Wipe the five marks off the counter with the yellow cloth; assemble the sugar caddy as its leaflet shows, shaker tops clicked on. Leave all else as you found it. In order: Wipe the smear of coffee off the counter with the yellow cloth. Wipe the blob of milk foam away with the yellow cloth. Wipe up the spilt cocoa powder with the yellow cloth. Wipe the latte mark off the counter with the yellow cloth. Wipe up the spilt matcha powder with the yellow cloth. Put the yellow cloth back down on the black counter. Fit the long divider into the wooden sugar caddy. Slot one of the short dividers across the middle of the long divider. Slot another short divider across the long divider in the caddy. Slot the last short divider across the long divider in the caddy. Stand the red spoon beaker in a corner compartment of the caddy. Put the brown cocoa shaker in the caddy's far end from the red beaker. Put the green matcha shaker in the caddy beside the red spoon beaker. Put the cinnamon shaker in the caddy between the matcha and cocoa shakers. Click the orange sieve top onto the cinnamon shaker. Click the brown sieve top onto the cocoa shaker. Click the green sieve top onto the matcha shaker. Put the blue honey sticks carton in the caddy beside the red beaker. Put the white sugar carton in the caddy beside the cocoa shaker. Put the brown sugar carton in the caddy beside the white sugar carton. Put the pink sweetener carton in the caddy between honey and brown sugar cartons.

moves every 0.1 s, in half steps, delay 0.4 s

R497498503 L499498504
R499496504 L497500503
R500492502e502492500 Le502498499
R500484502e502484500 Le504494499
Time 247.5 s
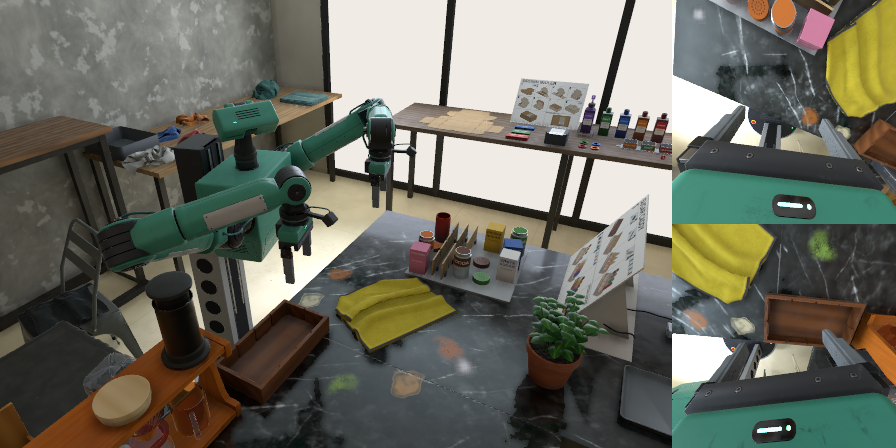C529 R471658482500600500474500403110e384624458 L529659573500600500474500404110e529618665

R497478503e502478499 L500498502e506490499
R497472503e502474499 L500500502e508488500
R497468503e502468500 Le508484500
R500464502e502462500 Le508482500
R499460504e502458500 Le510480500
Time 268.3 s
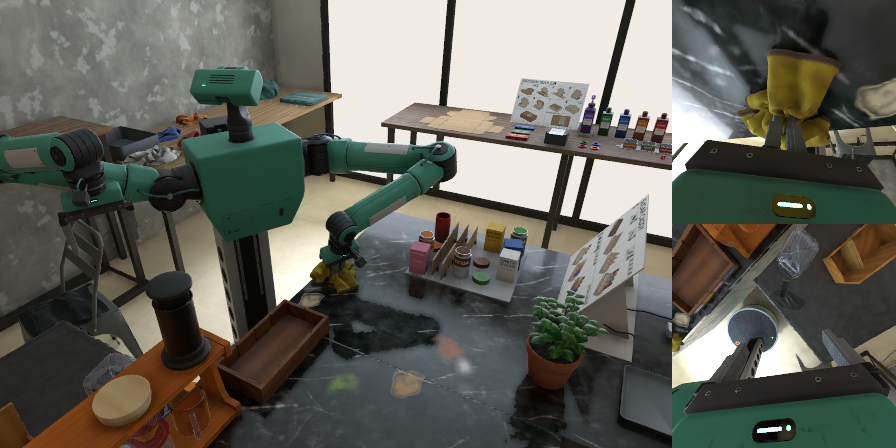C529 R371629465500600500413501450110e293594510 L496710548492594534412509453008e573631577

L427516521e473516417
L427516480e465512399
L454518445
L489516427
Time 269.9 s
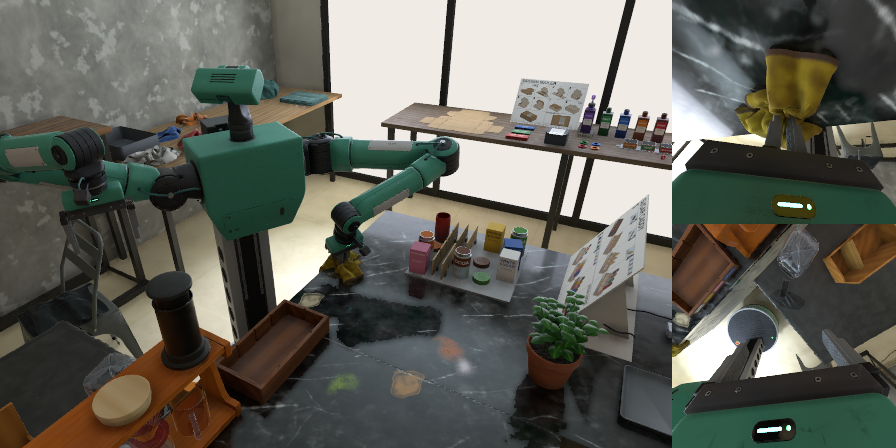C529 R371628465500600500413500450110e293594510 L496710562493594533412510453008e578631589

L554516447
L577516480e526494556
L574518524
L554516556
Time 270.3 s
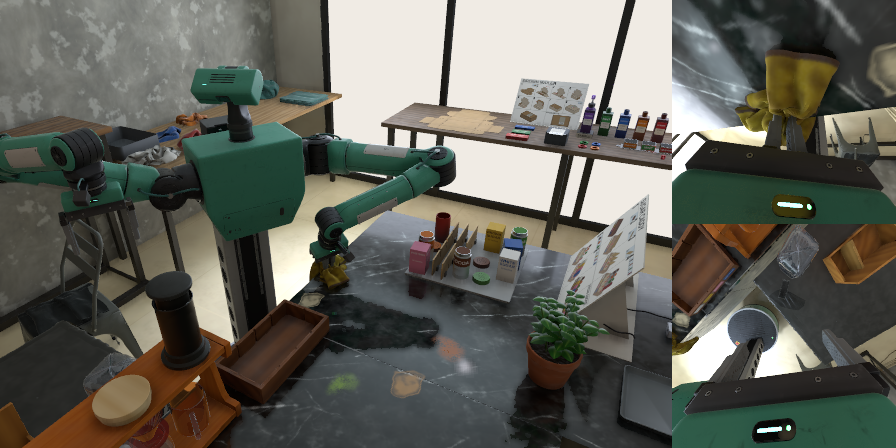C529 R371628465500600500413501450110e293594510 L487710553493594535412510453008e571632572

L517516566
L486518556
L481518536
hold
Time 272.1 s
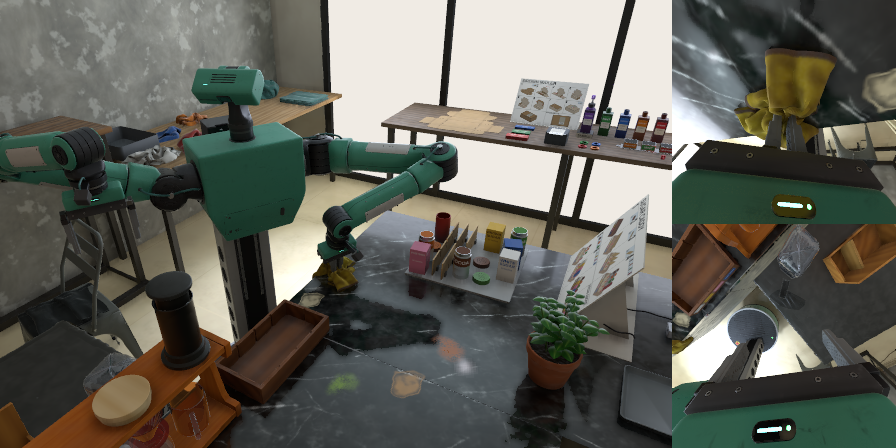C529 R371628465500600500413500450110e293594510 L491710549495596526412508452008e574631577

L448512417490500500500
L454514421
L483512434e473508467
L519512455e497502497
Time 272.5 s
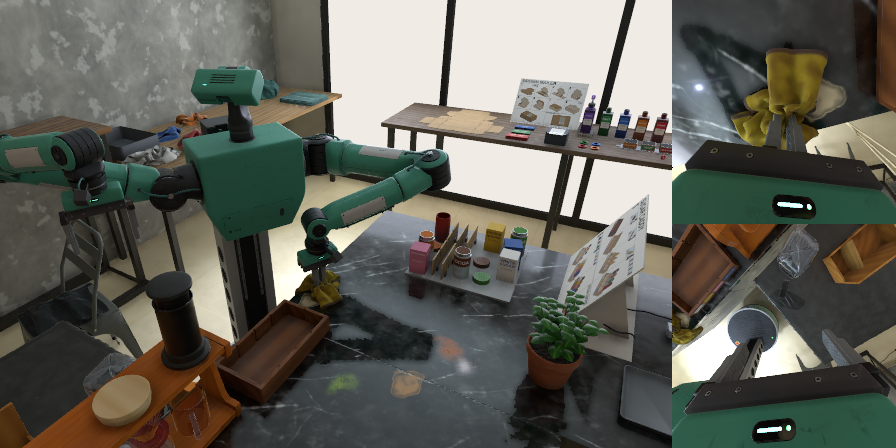C529 R371628465500600500413500450110e293594510 L479710529500600503412501453008e564630559

L550512496
L561512536
L538512571
L500512582
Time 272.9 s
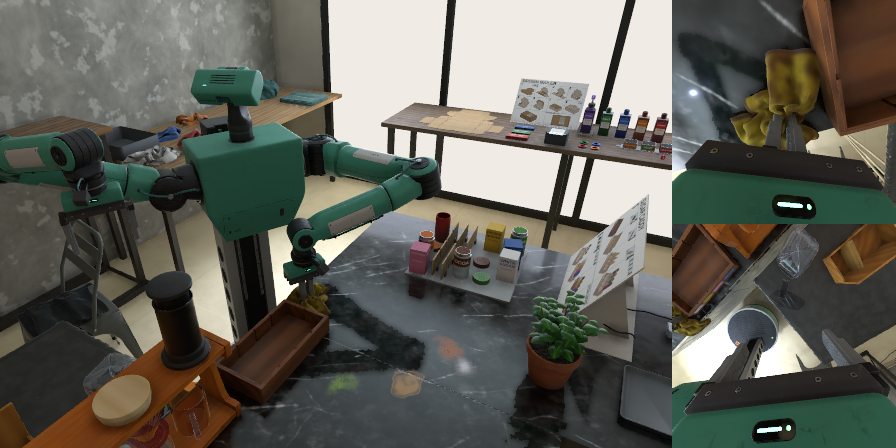C529 R371629465500600500413501450110e293594510 L472710514500600501412500453008e555631548

L457512566
L429512536
L426512492e445512431
L441512455e443506437
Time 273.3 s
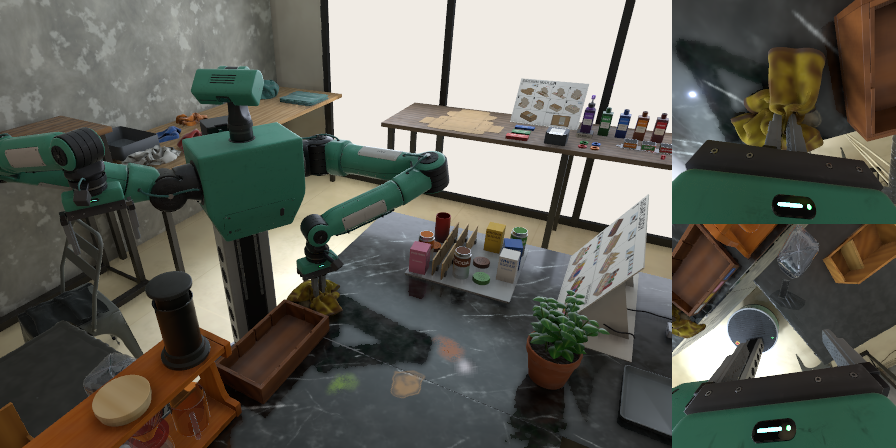C529 R371628465500600500413500450110e293594510 L480710522499600499412499452008e562630557

L480512431e467504465
L520512427e495508495
L559512453
L581512487
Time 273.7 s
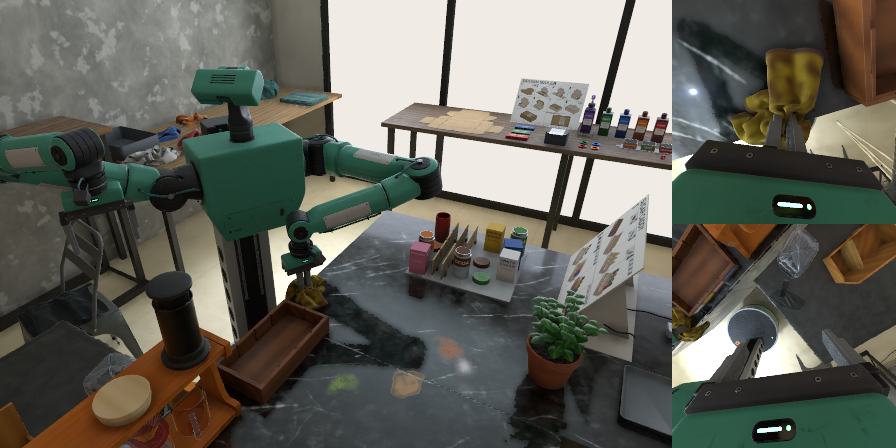C529 R371628465500600500413500450110e293594510 L468710525500600500412500453008e556631548

L576512533
L554512565
L509512580
L467512574
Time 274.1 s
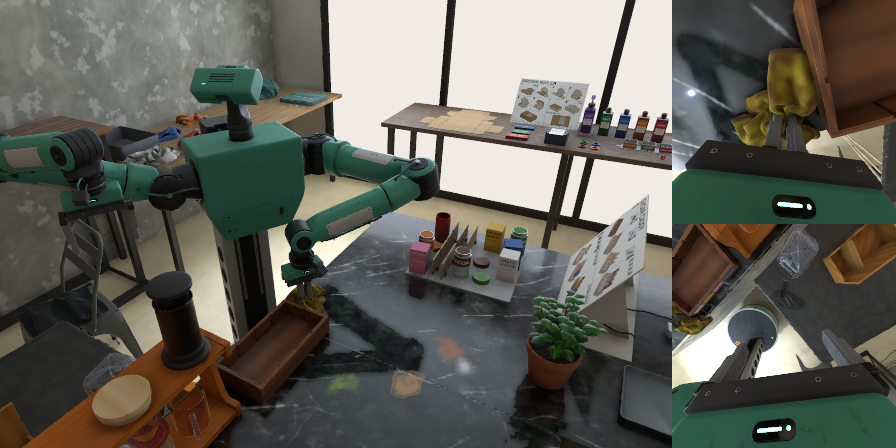C529 R371628465500600500413501450110e293594510 L472711513499600500412499453008e554631547

L436512544e463508450
L422512506
L437512462
L465512434
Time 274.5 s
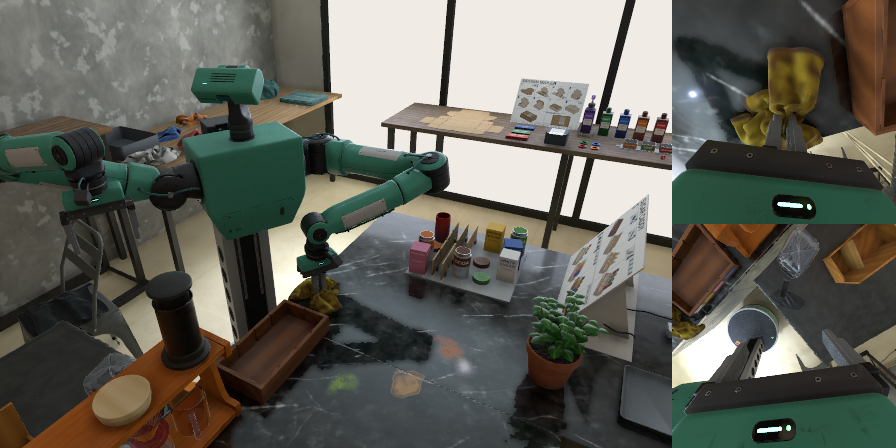C529 R371628465500600500413500450110e293594510 L479710524500600499412499452008e563630558

L512512427
L549512442
L576512477
L580512518
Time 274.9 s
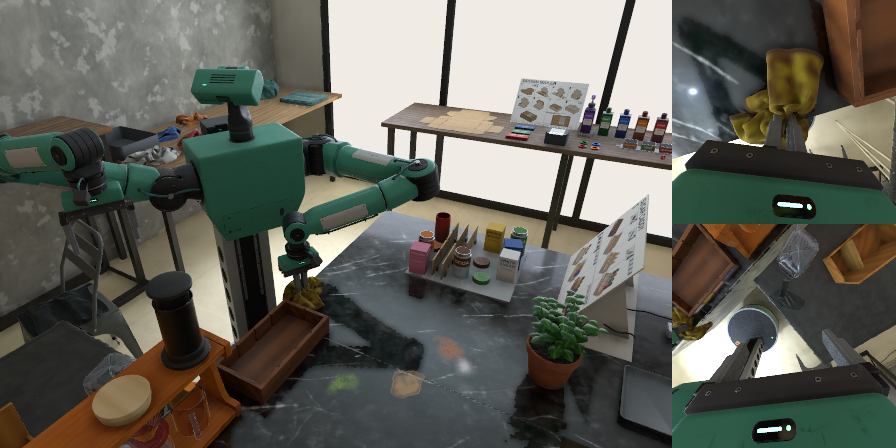C529 R371628465500600500413500450110e293594510 L466710522500600501412500453008e554631546

L558512557
L526512580e531500541
L479512579e497504497
L443512556e473510460
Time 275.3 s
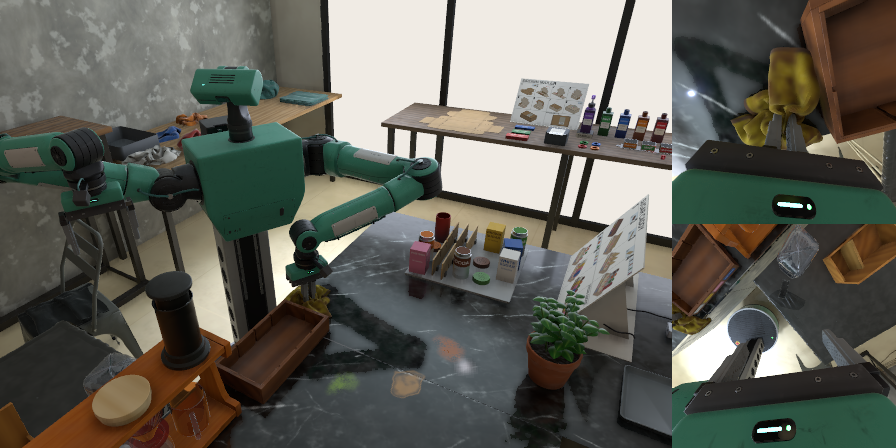C529 R371628465500600500413500450110e293594510 L475710513499600500412499453008e556632549

L424512514e445512431
L428512474
L459512441
L499512430
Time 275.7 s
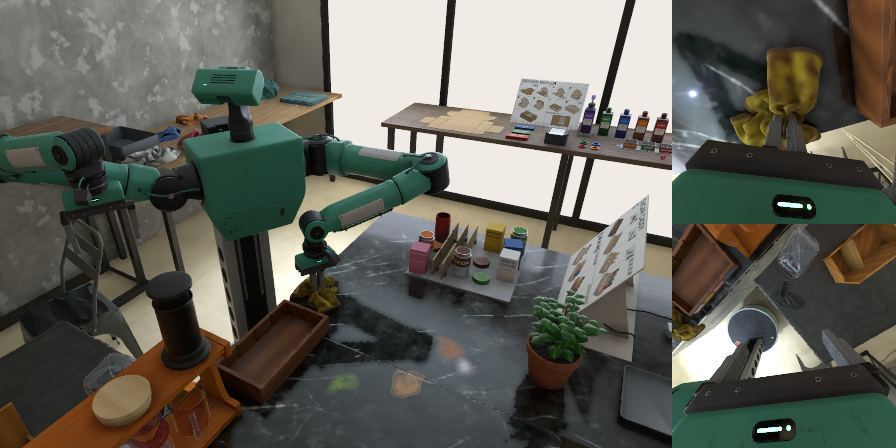C529 R371628465500600500413500450110e293594510 L477710526500600499412499452008e562631557

L535512451
L550512479
L540512497
hold
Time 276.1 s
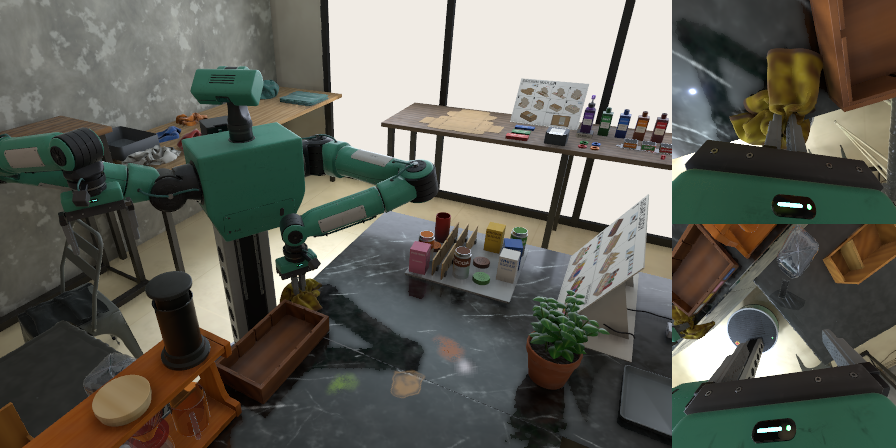C529 R371628465500600500413501450110e293594510 L466710520500600501412500453008e552632545

hold
hold
hold
hold
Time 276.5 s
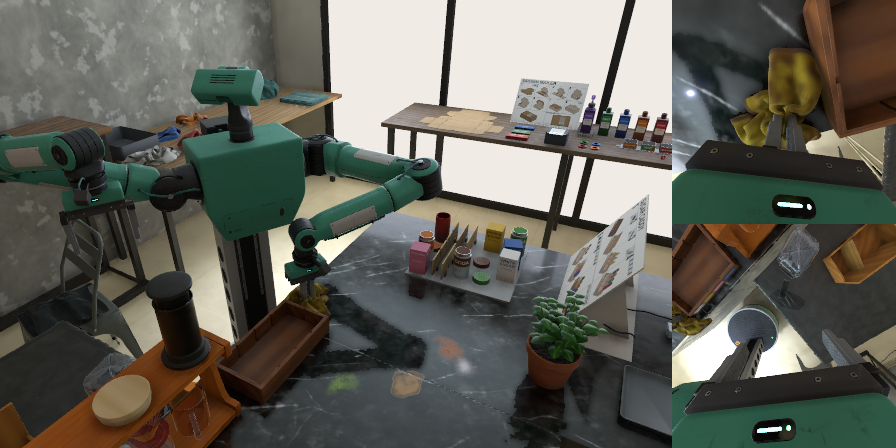C529 R371628465500600500413500450110e293594510 L473710515499600500412499452008e556632549

hold
hold
hold
hold
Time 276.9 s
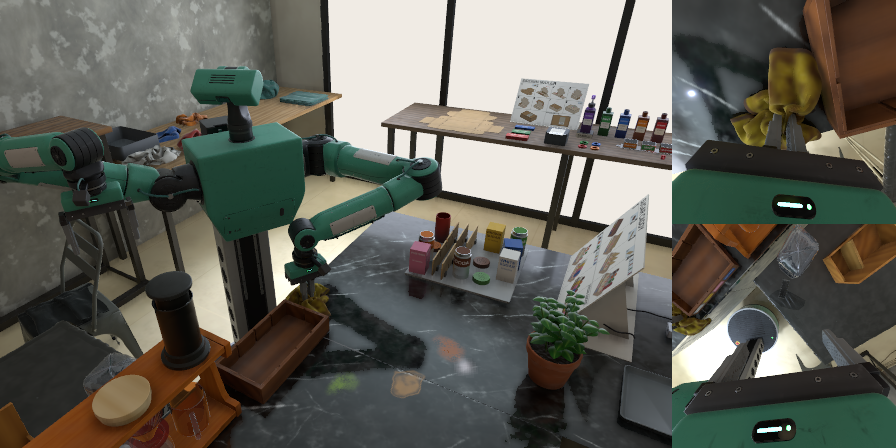C529 R371628465500600500413500450110e293594510 L473710515499600500412500453008e556632549

L532506497
L562502490
L593504484
L610504481
L616504481e546494571
L616504479e538494565
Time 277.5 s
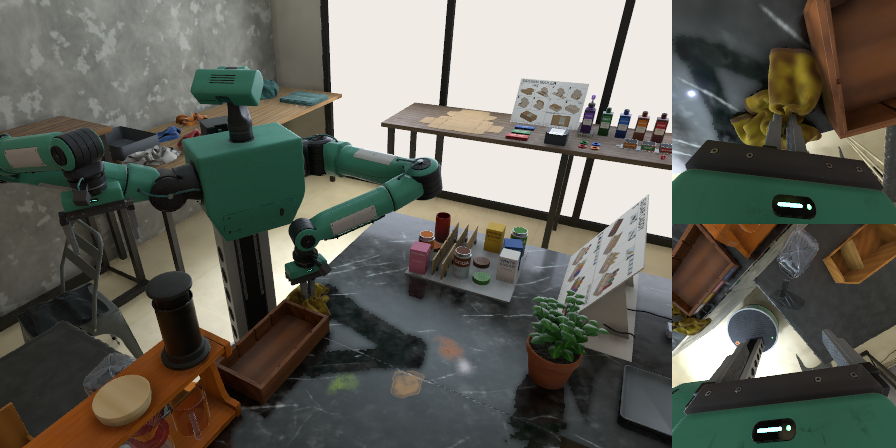C529 R371628465500600500413501450110e293594510 L474710515499600500412500453008e557631550

L616504473e533496559
L615504468500500500500e526502552
L613504460e518506537
L608504452e509504521
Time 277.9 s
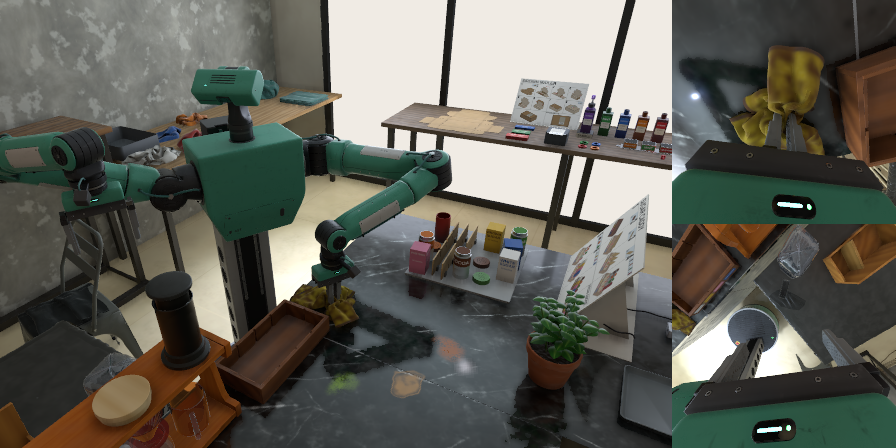C529 R371628465500600500413500450110e293594510 L494710510499600500412499453008e567631563

L603504443e503504505
L598502435e497508489
L595504431e492508482
L593504430498500500500e487510470
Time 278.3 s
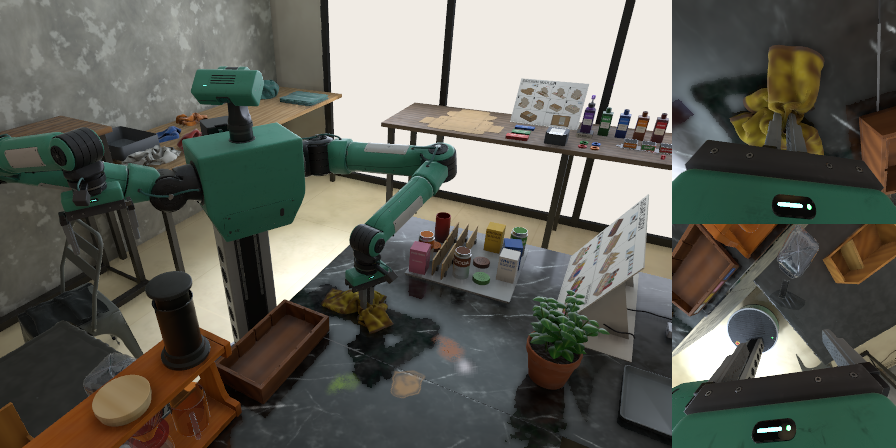C529 R371628465500600500413501450110e293595510 L517710503499600500412499453008e572630574

L594502428
L591504430
L585506432
L579508439
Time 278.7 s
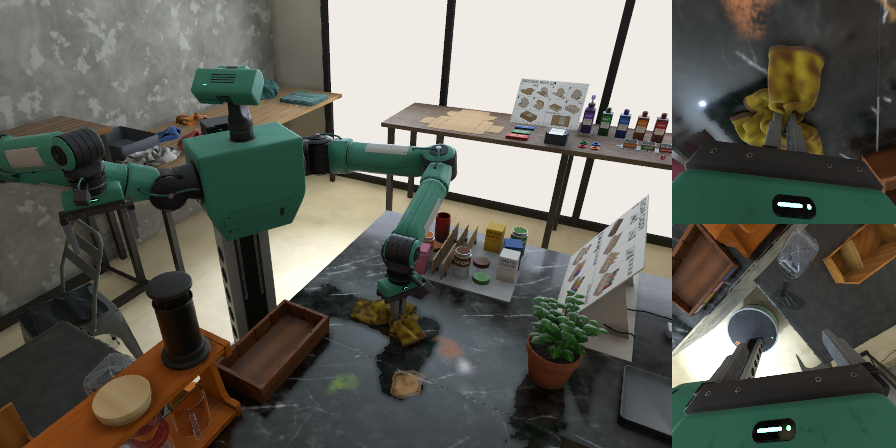C529 R371628465500600500413500450110e293594510 L537710491499600501412500453008e572631573

L576510440
L572510450498500500500
L558510490
L541510535
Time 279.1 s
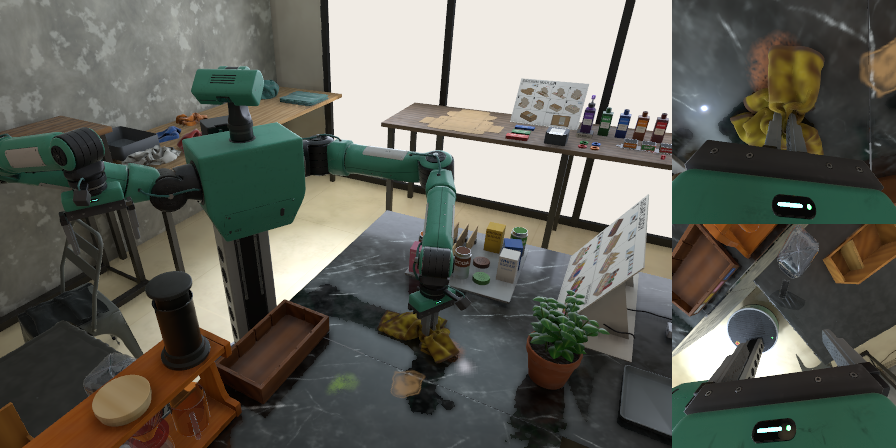C529 R371628465500600500413500450110e293594510 L555711476499600501412500453008e568634566

L501508564
L461510567e530488553
L430510534e509490515
L421510493
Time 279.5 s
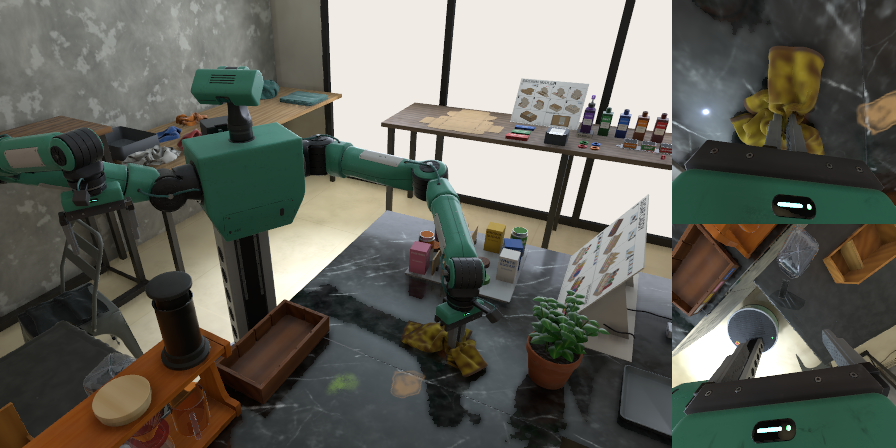C529 R371628464500600500413501450110e293594510 L569711467499600500412500453008e563637558

L440510452
L471508427
L516508428
L550510446
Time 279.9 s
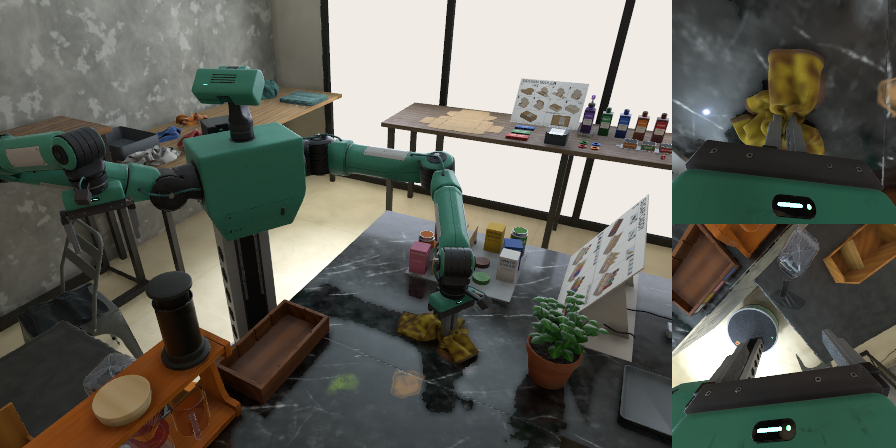C529 R371628465500600500413500450110e293594510 L564711477500600499412500452008e569634568

L575508487
L576508527
L550510564
L517510582
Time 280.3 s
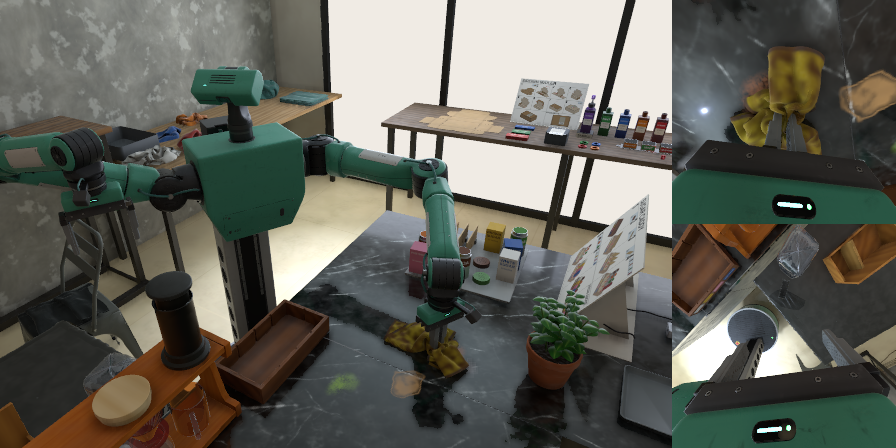C529 R371628464500600500413500450110e293594510 L558711465500600501412500453008e562636555

L472510573
L438510551e520486538
L422510508
L429510470
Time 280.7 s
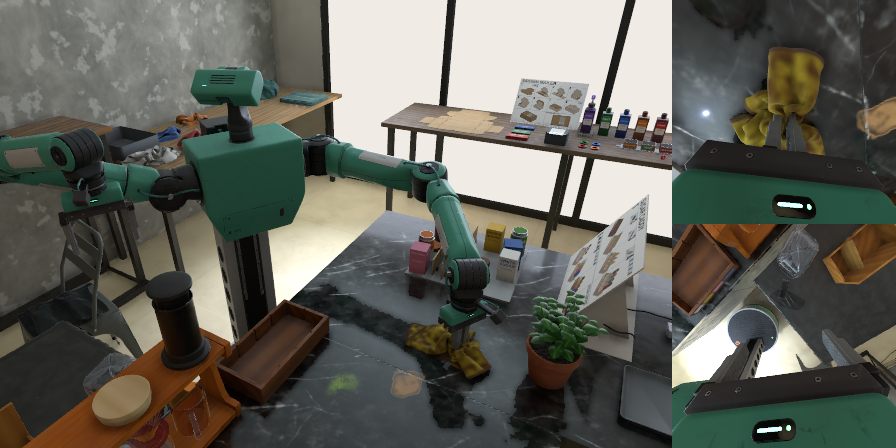C529 R371628465500600500413500450110e293594510 L571711467500600500412500453008e564637559

L458510436
L498508425
L539508440
L567510469
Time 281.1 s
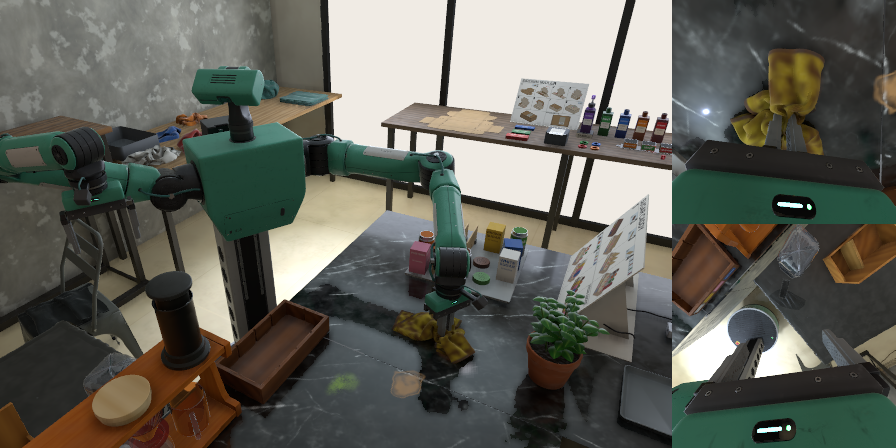C529 R371628465500600500413500450110e293594510 L562711477501600499412500452008e569634567

L575508512
L564508549
L531510576
L490510582
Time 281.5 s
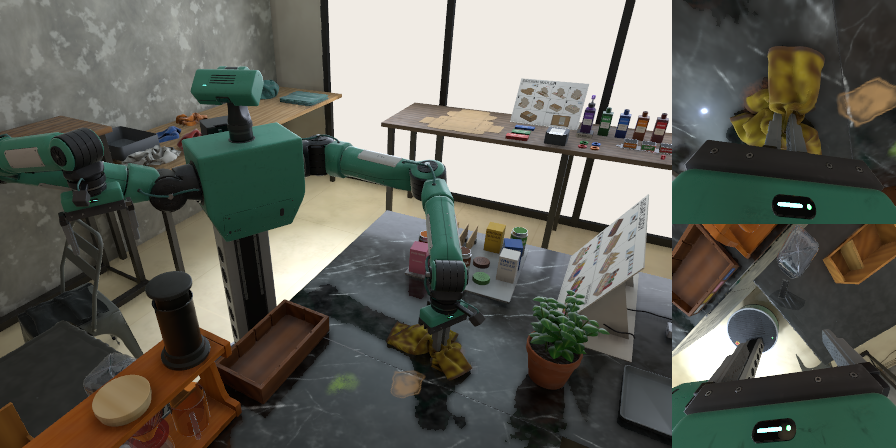C529 R371628464500600500413501450110e293594510 L560711463500600501412500453008e561636554

L450510562
L425510529
L426510482e481500467
L443510447e462502435
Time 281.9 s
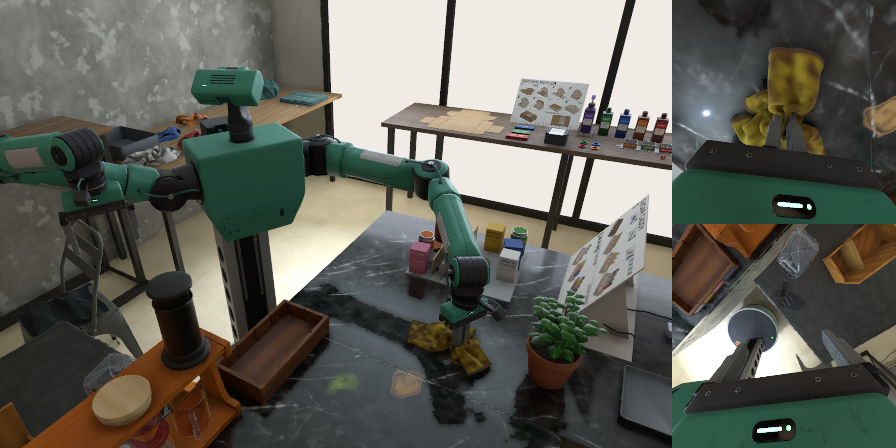C529 R371628465500600500413500450110e293594510 L571711470500600499412500452008e565637561

L481508427e454514427
L521508429e455522433
L558510458e471518460
L574508493e491514487
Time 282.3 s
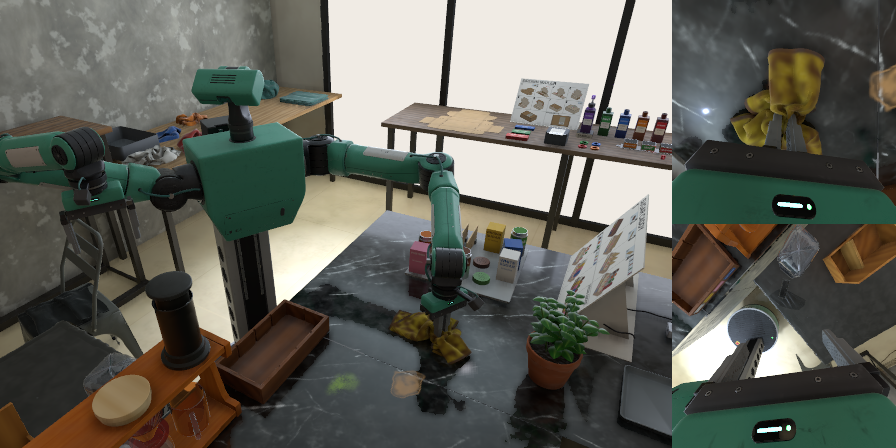C529 R371628465500600500413500450110e293594510 L560711476500600500412500453008e568635566

L558508531
L529510548
L511510540
hold
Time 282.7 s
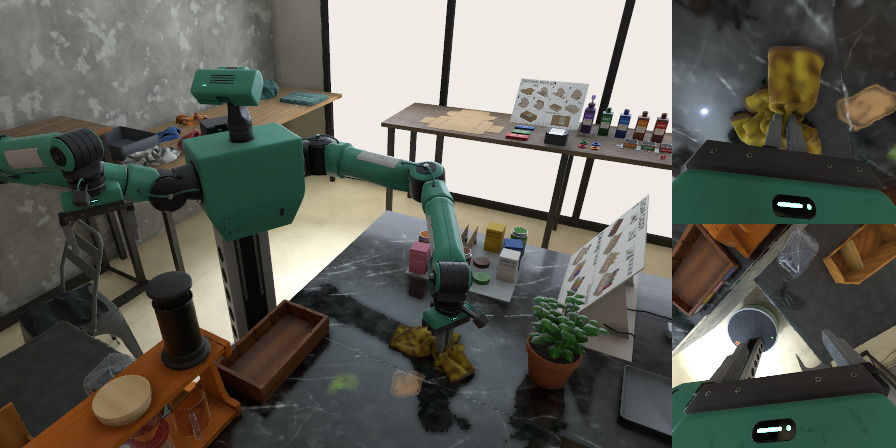C529 R371629464500600500413501450110e293594510 L561711462500600501412500453008e560637553

hold
hold
L479504487500500500500
L454500468498500500500
